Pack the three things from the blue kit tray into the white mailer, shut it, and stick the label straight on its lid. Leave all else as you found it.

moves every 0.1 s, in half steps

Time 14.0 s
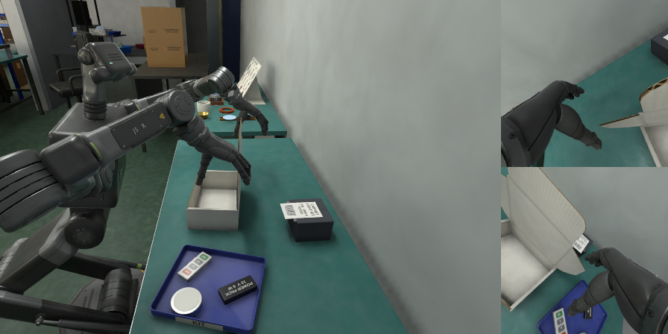C528 R486593414500600500597500526096t515488623i521606624m504606625r487607622l472604602e418557343 L503600508500600500403500474096t515512623i521394624m504394625r487393622l472396602e438578565

R498498501 L498498501
R496492501 L496492501
R496482501e493478501 L496480501e502502493
R493466501500500497500e486456502 L494464500500500497500e501498489
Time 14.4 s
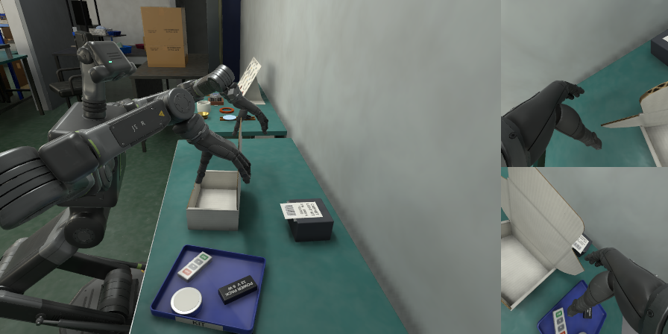C528 R486591414500600500597500526096t515488623i521606624m504606625r487607622l472604602e418556343 L503597508500600500403500474096t515512623i521394624m504394625r487393622l472396602e438578564

R493454501e483438505 L493452501e497484484
R493446501e484432506 L493446501e495476483
R498440501e487428509 L497440503e496470480
R501444502e488432508 L501446502e494468481
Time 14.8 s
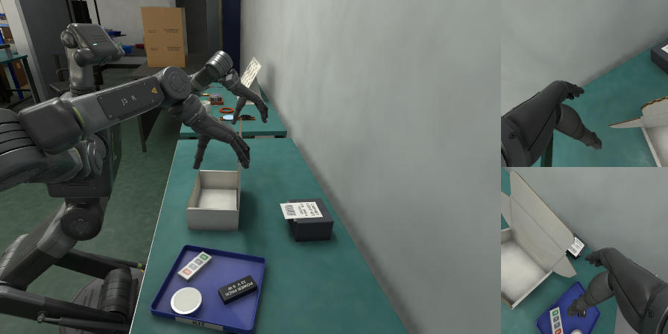C528 R485580414501600500597499526096t515488623i521606624m504606625r487607622l472604602e414542344 L502586508501600500403501474096t515512623i521394624m504394625r487393622l472396602e437573561

R498452501e491440505 L498454501e492466485
R498456501e491442502 L498458501e492466488
R498450501e491440505 L498452501e492464488
R497454503e494444505 L498456501e494466487
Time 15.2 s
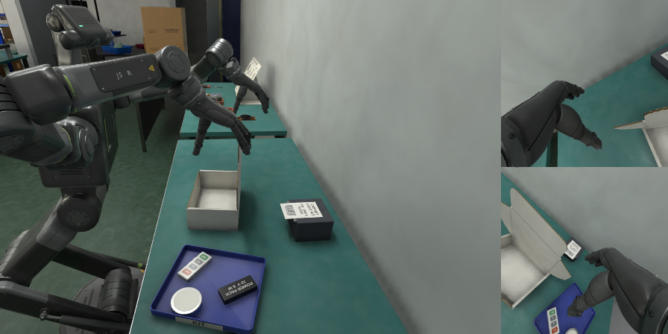C528 R485571414501600500597499525096t515488623i521606624m504606625r487607622l472604602e412530345 L503577508501600500403501474096t515512623i521394624m504394625r487393622l472396602e435566558

R497456503e494446502 L498456501e495468488
R498454501e495446504 L498456501e494468487
R498456501e495446504 L500456503e495466488
R500454503e495446504 L500456503e495468488
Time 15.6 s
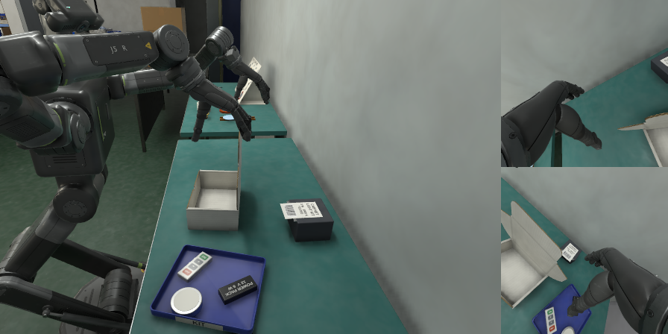C528 R485562414501600500597499525096t515488623i521606624m504606625r487607622l472604602e411518346 L503568508501600500403501474096t515512623i521394624m504394625r487393622l472396602e434559556

R500458503e498448504 L497458503e497470487
R500456503500500500500e498448504 L498458501e498472486
R498460501e500452503 L498462501e498474486
R498468501e501456502 L500470503498500501500e499482487
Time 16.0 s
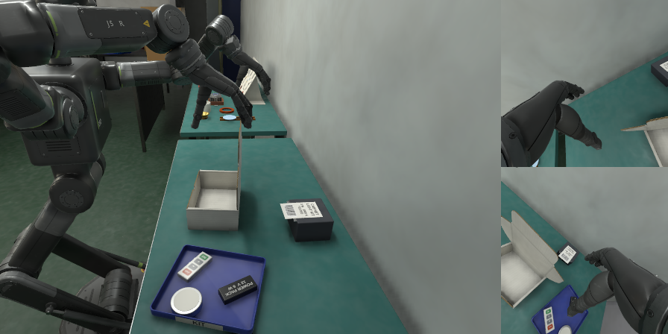C528 R486554414500600500597500525096t515488623i521606624m504606625r487607622l472604602e411508347 L503560508501600500403501474096t515512623i521394624m504394625r487393622l472396602e434553553

R498482501500500500500e503472500 Le502496487
hold
hold
R497496503
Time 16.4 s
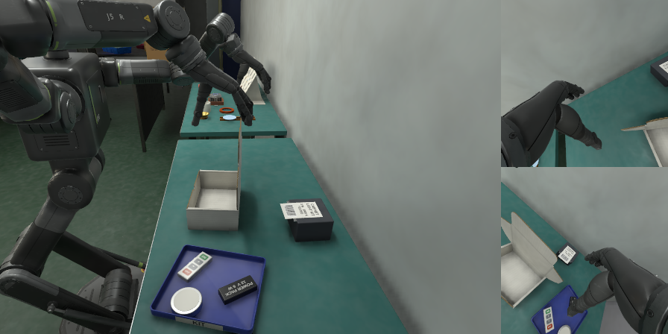C528 R486553414500600500597500525096t515488623i521606624m504606625r487607622l472604602e411504347 L503560508500600500403500474096t515512623i521394624m504394625r487393622l472396602e434553552

R497494503500500500500
hold
B499500500
B491503498
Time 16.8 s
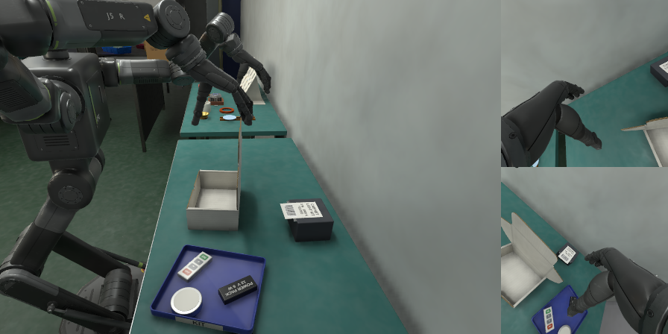C528 R486553414500600500597500525096t515488623i521606624m504606625r487607622l472604602e411504347 L503560508500600500403500474096t515512623i521394624m504394625r487393622l472396602e434553552

B478509494
B463515491
B453519488
L483490505 B448521488
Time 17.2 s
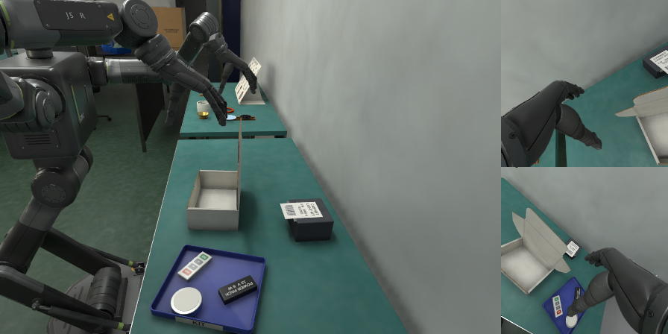C528 R467553413500600500597500523096t515488623i521606624m504606625r487607622l472604602e393504347 L487559507500600500403500477096t515512623i521394624m504394625r487393622l472396602e421553553

B452519488
B462515491
L514506498501500502500 B478509494
hold
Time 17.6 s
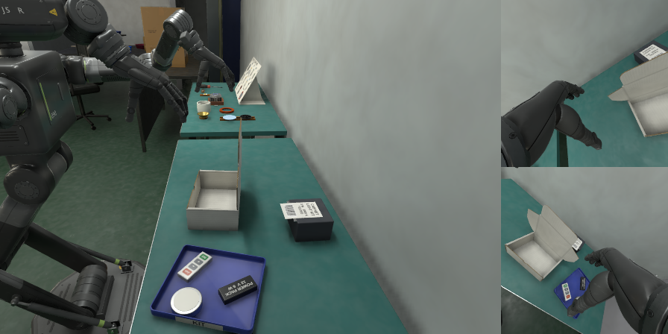C528 R449552413501600500598499520096t515488623i521606624m504606625r487607622l472604602e374504349 L471559506501600500402501479096t515512623i521394624m504394625r487393622l472396602e407553552

hold
hold
hold
hold
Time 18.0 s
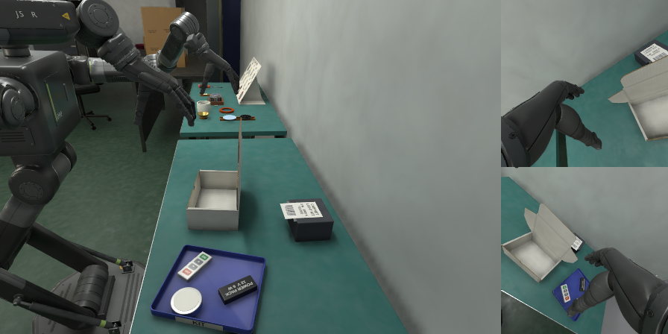C528 R453553412500600500598500520096t515488623i521606624m504606625r487607622l472604602e374504349 L475560506499600500402500479096t515512623i521394624m504394625r487393622l472396602e407553552

hold
hold
hold
hold
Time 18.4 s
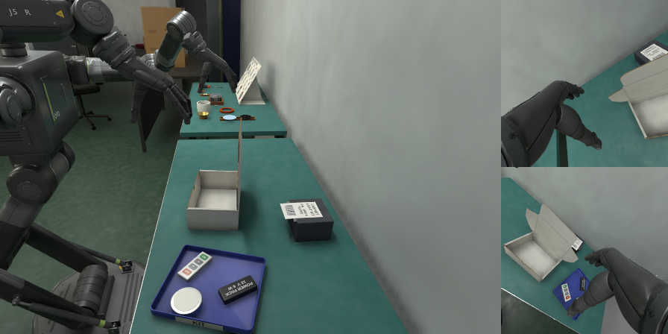C528 R451553412500600500598500521096t515488623i521606624m504606625r487607622l472604602e373504349 L474559506500600500402500479096t515512623i521394624m504394625r487393622l472396602e407553553

hold
hold
R497498500
R505500493502500499500
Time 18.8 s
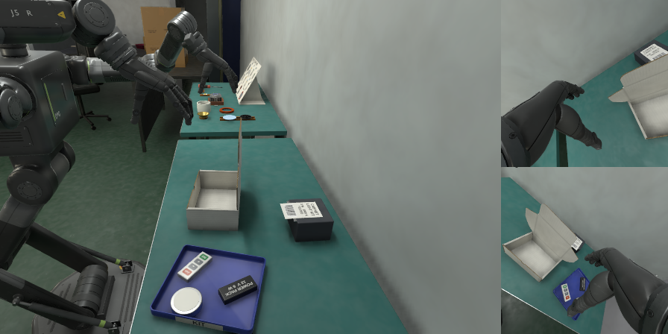C528 R452553412500600500598500521096t515488623i521606624m504606625r487607622l472604602e374504349 L474559506500600500402500479096t515512623i521394624m504394625r487393622l472396602e407553553

R517504480503498497500
R529512467503498495500e506544473
R537522451505498493500e508562467
R544534438505498493500e508576461
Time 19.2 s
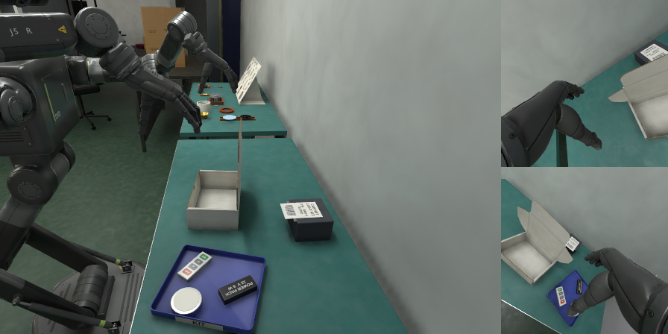C528 R459557404503600503598496522096t515488623i521606624m504606625r487607622l472604602e375512345 L474560506500600500402500479096t515512623i521394624m504394625r487393622l472396602e407553552

R549548425505498493500e508588461
R550568417505498493500e508602464
R547588411502498493500e504614468
R541606411e498620473
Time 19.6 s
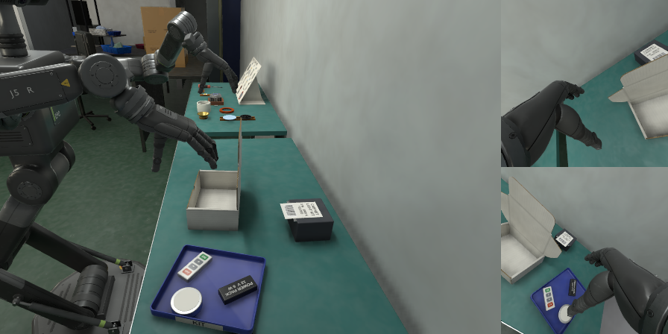C528 R469572387507600506597491523096t515488623i521606624m504606625r487607622l472604602e376532337 L474560506500600500402500479096t515512623i521394624m504394625r487393622l472396602e407553553

R531622411
R520634419497502500500
R508642430494500502500
R498646443494500505500
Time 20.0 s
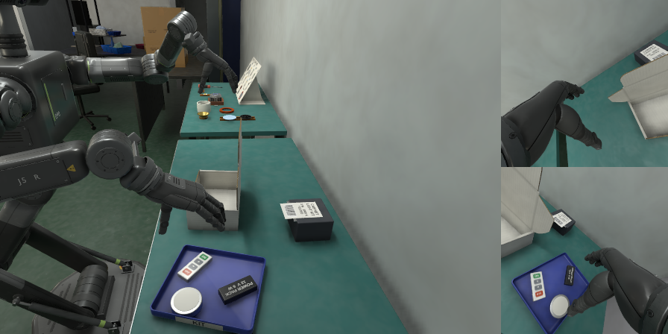C528 R473600371506600505597493523096t515488623i521606624m504606625r487607622l472604602e374558335 L474559506500600500402500479096t515512623i521394624m504394625r487393622l472396602e407553553

R489638457492498507500e484594512
R484624469494498508500e483584514
R480604480495498507500e485570516
R481582487495498504500e488552513
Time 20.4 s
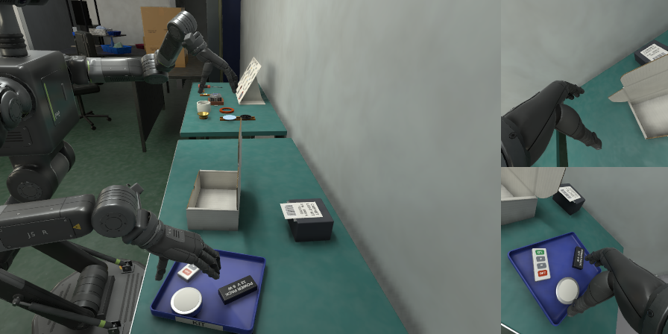C528 R470625364501600501597499525096t515488623i521606624m504606625r487607622l472604602e371575338 L474559506500600500402500479096t515512623i521394624m504394625r487393622l472396602e407553553

R485554495497498503500e489536509
R490526498e497518505
hold
hold
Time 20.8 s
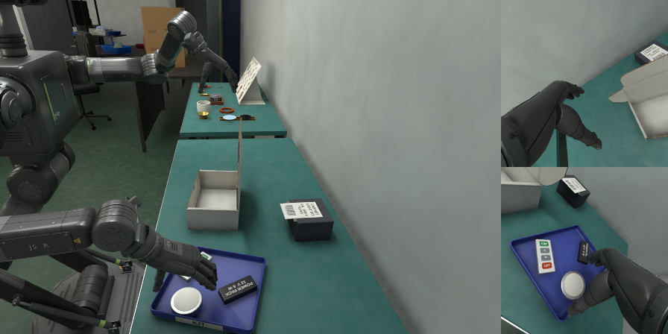C528 R469631364500600500597500526096t515488623i521606624m504606625r487607622l472604602e370579339 L474559506500600500402500479096t515512623i521394624m504394625r487393622l472396602e407553553

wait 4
R497496503
R495494504
hold
hold
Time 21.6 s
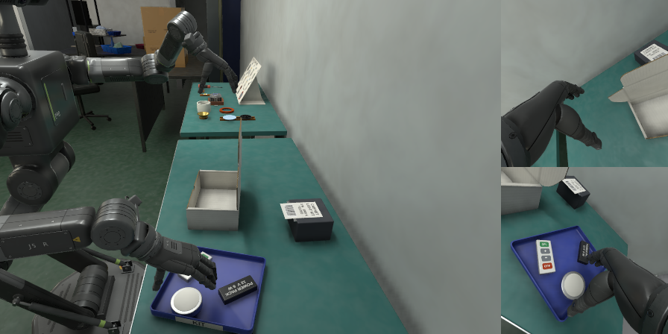C528 R468630364500600500597500526096t515488623i521606624m504606625r487607622l472604602e369579339 L474559506500600500402500479096t515512623i521394624m504394625r487393622l472396602e407553553

hold
R497502500t500503501i500497501m500497500r500497500l500498501
R499506498t500505501i500495501m500495500r500495500l500497502
R499516498m500495500r500495500
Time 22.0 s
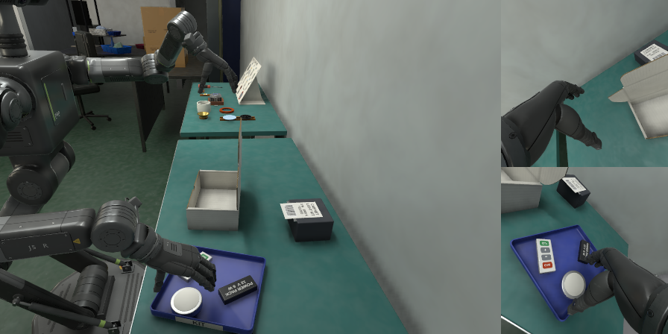C528 R468631364500600500597500526096t515492624i521602625m504603625r488603622l472602603e369579339 L474559506500600500402500479096t515512623i521394624m504394625r487393622l472396602e407553553

R500520500t500505501i500494500m500495500r500495500
R500526500t500502500i500499500m500499500r500496500l500497502
R500528500t500509502i500496501m500498500l500497502
R497536500t500502500i500499500m500498500l500499501
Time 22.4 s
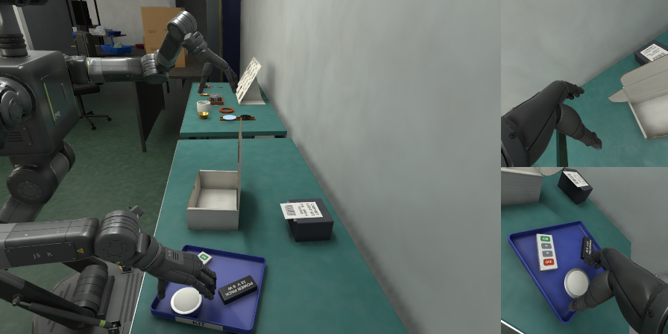C528 R469637363500600500597500526086t515498625i521598626m504600625r488598622l472599605e370582340 L474559506500600500402500479096t515512623i521394624m504394625r487393622l472396602e407553553

R497538500t500505501i500496500l500499501
R498532501498500501500t500510501i500494501m500497500
R498520501t500498499i500501500m500499500
R498508501
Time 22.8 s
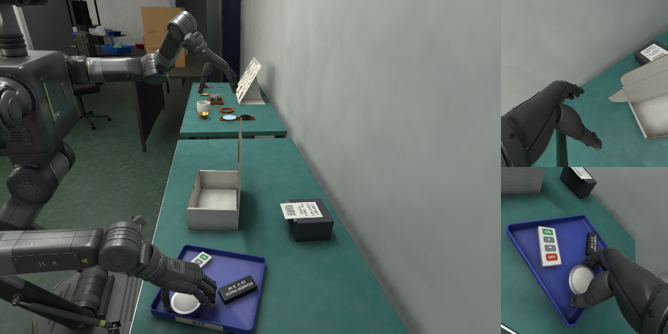C528 R469644363499600500597501526079t515502625i521594626m504597625r488598622l472597606e370586342 L474559506500600500402500479096t515512623i521394624m504394625r487393622l472396602e407553553

hold
hold
Rt500503500i500499500m500497500r500497500l500497501
Rt500509500i500493500m500492500r500492500l500492503
